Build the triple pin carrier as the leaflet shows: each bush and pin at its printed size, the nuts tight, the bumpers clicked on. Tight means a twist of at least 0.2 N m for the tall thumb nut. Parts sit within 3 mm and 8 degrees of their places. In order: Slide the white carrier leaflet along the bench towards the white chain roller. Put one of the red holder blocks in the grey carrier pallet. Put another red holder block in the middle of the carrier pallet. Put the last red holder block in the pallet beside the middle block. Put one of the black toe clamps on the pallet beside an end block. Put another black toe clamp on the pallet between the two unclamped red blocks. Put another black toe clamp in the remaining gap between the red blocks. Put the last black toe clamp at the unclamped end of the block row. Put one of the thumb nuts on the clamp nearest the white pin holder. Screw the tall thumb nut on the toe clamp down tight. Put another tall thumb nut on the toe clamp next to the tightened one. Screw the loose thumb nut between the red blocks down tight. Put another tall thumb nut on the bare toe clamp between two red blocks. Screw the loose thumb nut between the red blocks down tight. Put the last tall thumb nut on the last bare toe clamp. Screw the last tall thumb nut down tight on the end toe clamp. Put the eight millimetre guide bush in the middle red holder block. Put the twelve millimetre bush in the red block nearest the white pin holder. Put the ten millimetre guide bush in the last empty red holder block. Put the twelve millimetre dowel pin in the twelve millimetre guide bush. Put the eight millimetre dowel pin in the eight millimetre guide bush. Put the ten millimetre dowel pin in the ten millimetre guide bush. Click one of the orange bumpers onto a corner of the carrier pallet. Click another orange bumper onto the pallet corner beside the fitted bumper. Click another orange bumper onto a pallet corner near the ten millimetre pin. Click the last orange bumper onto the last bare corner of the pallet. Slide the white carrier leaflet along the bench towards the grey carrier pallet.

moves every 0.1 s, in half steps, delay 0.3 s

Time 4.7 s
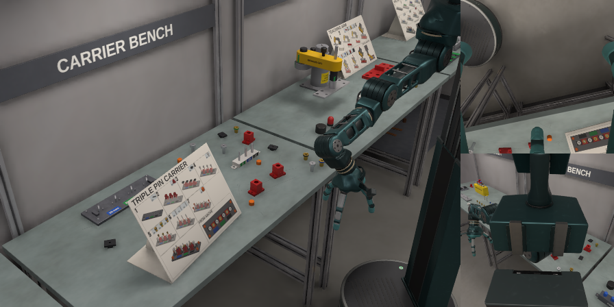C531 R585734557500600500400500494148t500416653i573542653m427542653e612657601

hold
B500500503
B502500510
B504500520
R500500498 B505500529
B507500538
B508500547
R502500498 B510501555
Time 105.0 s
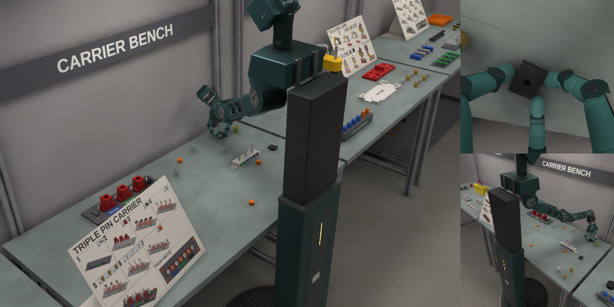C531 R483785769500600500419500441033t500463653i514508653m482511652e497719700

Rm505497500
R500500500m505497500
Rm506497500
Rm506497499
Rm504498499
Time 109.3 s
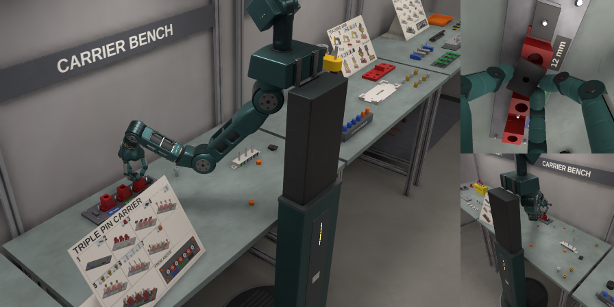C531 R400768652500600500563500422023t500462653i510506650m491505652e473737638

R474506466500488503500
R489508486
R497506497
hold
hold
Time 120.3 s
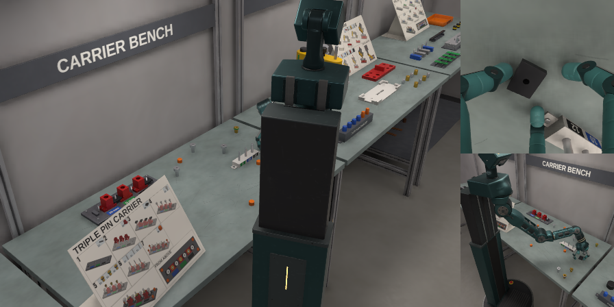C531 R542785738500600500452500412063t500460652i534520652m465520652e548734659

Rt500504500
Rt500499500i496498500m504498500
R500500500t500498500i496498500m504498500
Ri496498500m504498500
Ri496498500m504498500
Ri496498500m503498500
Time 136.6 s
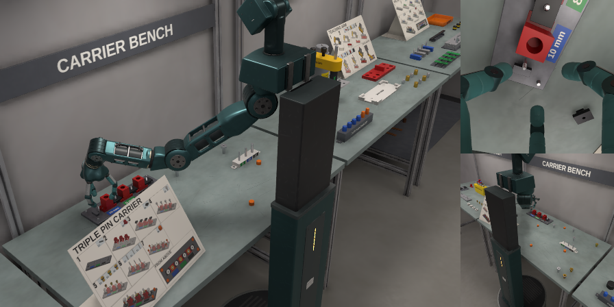C531 R377767619502600498561497421063t500460653i534520653m466520652e451719616

R512498466493590510500
R506498466489588514500
R499500467484588515500
R490500470480588517500
R483498472479588518500
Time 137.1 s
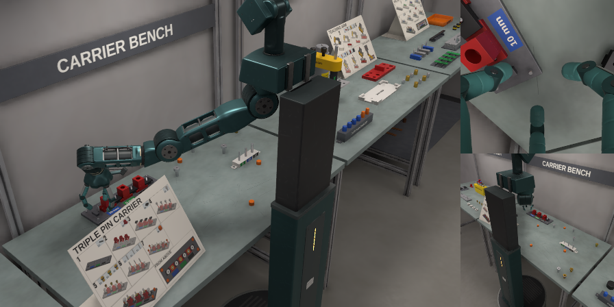C531 R381767608492600496472494404063t500460653i534520653m466520652e444703608

R485500473477588514500
R487498473476590510500
R497498475477592503500
R510500479480590494500
R521502482482590484500
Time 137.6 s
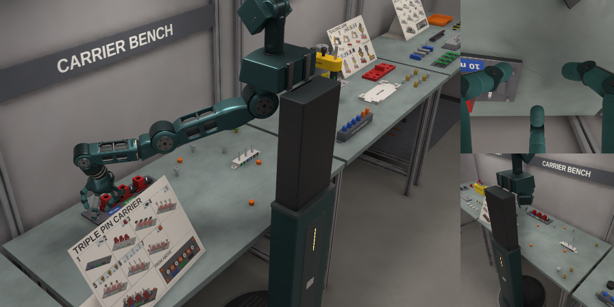C531 R377767600474596493417474451063t500460653i534520653m466520652e442698610

R530504482483588477500
R531502480487586476500
R530504476490584476500
R527504473492582477500
R524506470494580483500
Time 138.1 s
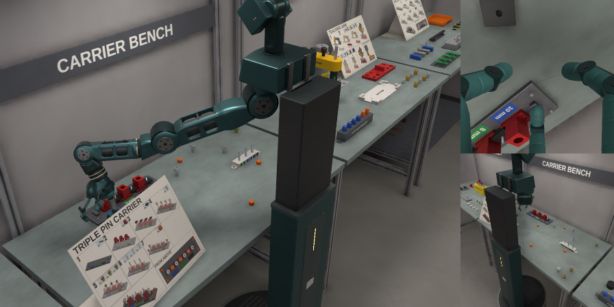C531 R382767593481598500412483544063t500460653i534520653m466520652e443702613

R520508472496570487500
R516514476494560491500
R510532485496540496500
R506548492499520499500
R503544497500508500500
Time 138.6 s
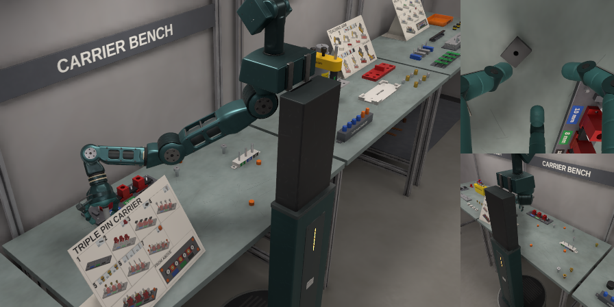C531 R389768586498600502458497591063t500460653i534520653m466520652e448713613

R500532500
R500516500
hold
hold
R504510499
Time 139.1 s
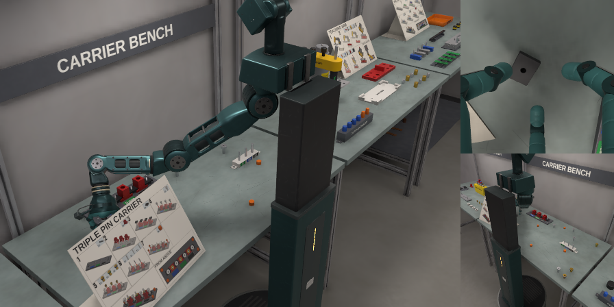C531 R390778584500600500477500597063t500460653i534520653m466520652e451719613

R507522496499498499500
R507526496
R501524499
R500518500
hold
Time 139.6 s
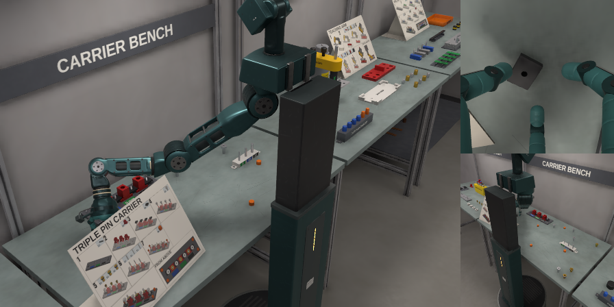C531 R391781583500600500476500597063t500460653i534520653m466520652e451719613

hold
Rt500503500i497498500m502499501
Rt500505500i495497500m504498501
Rt500505500m504498500
Rt500499500i495497500m505497500
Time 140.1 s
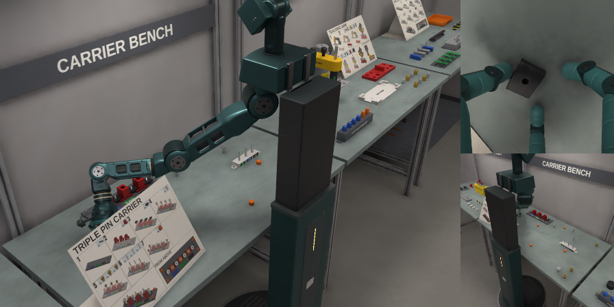C531 R391785583500600500476500597062t500461653i534520653m466519652e451719613

Rt500498500i495497500m505497500
Ri495497500m505497500
Ri495497500m505497500
Ri495497500m505497500
Ri495497500m505497500
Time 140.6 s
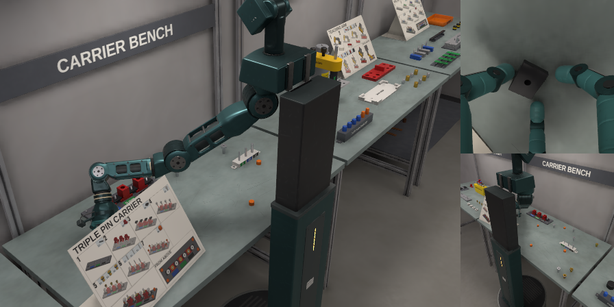C531 R391785583500600500476500597050t500462653i527516653m472516653e451719613

Ri495497500m505497500
Ri495497500m505497500
Ri495497500m505497500
Ri495497500m505497500
Ri495497500m505497500
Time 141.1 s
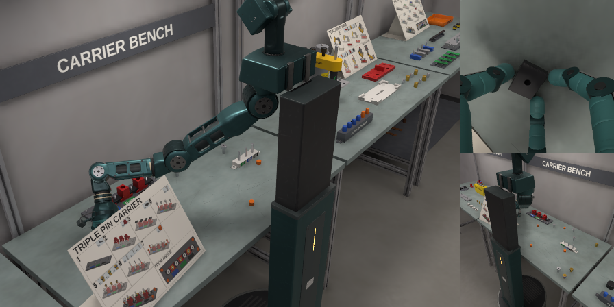C531 R391785583500600500476500597039t500462653i520511653m480512653e451719613

Ri495497500m505497500
Ri495497500m505497500
Ri499499499m506497499
Rm506497499
Rm506497499
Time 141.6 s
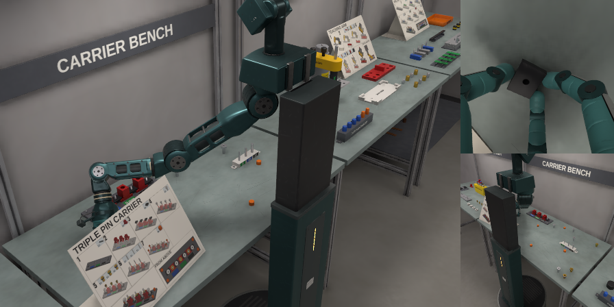C531 R391785583500600500476500597029t500462653i513507653m487508653e451719613

Rm506497499
Rm502499499
Rt500502499i499499499m502499498
hold
Ri499499500
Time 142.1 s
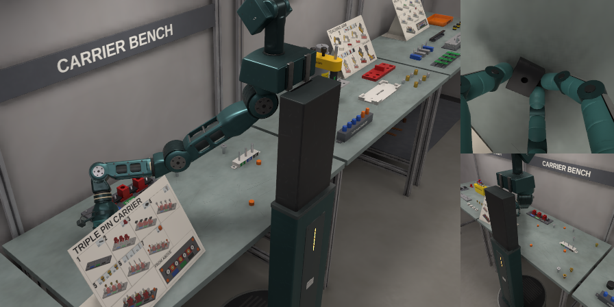C531 R391785583500600500476500597025t500461653i512507652m492505653e451719613

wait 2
Rt500506499i496498498m506497497
Rt500507499i495497497m507496496
Ri495497497m507496496
Rm507496496
Rt500507498i498499499
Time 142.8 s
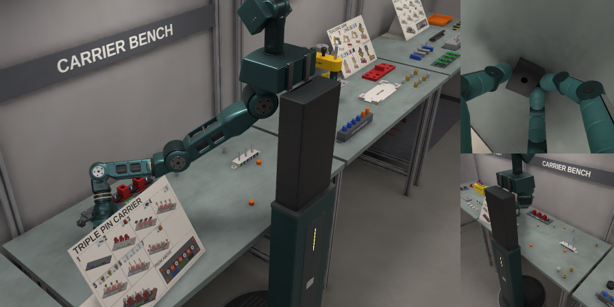C531 R391785583500600500476500597022t500461652i509505651m492505652e451719613

hold
R500498500i498499499m506496497
R500486500
R501468501
R501442501
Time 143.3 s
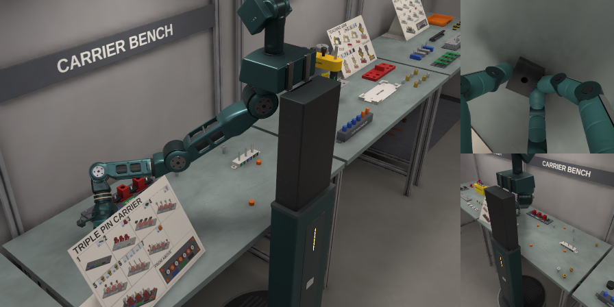C531 R391785583500600500476500597021t500462652i508504650m493504652e451719613

R500424503500496500500
R496436510501480501500
R490458518503464503500
R481480527503444506500
R479492532501426510500
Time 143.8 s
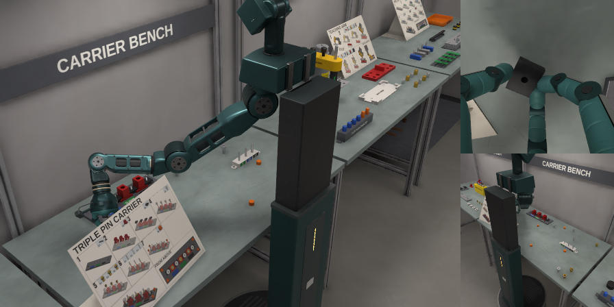C531 R391773583500600500475500597021t500461652i508505650m493504652e452720613

R474496531504418516500
R471496528507416524500
R469496522510412527500
R466498520514410528500
R470496518515406524500
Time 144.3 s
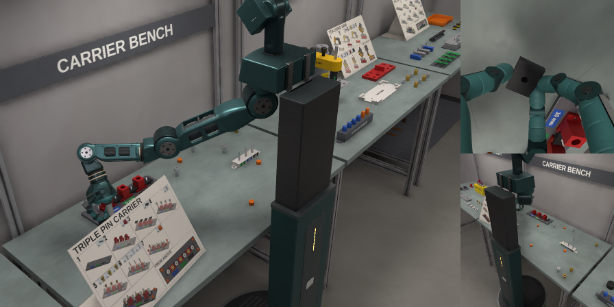C531 R386768591491600500427493568021t500462652i508505650m493504652e443704614

R479500518517404517500
R493498521518404507500
R505500523523404497500
R514498526524404490500
R517496528524406485500
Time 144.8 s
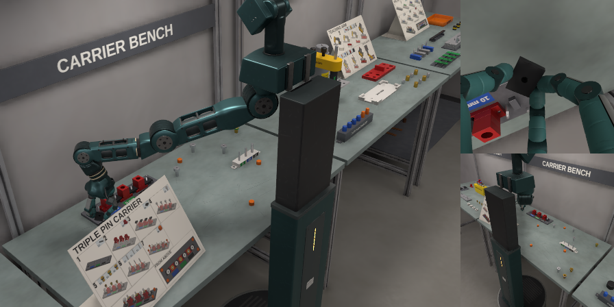C531 R377767597470595494406470487020t500461652i508504650m493504652e442698611

R515498530523408480500
R508498531520408483500
R498500533514406486500
R491502534510406487500
R484498535506406492500
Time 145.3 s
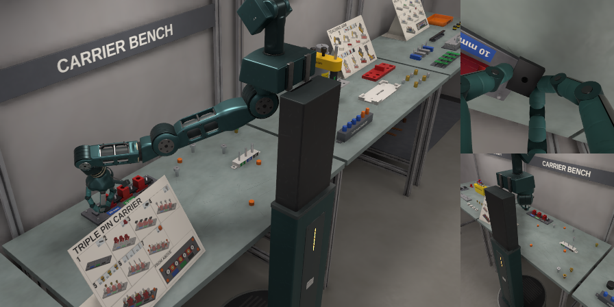C531 R381767604488599493453488413020t500461652i508504650m493504652e443700608

R483500537501406496500
R483502537501410501500
R486504534501418504500
R493510524501440504500
R496516516501464504500
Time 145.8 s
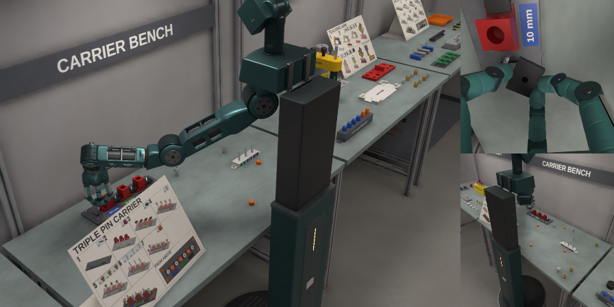C531 R378767614502600497539497408020t500461652i508504650m493504652e448714612

R497512506501482504500
hold
hold
hold
R503510497503506500500m505496497
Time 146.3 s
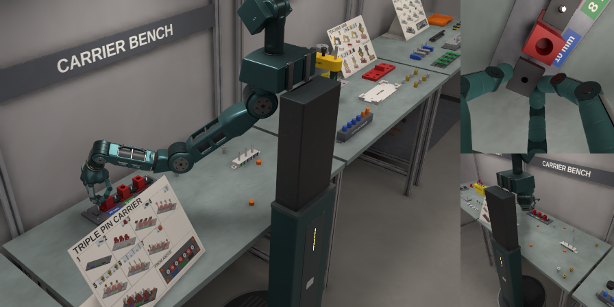C531 R376770620500600500578500437020t500461652i508504650m493504652e454724618

R503518494507512499500m505495497
R500518494506508500500m505495497
R499514496m505495497
R501514499t500507499m505495497
R501512501m505495496
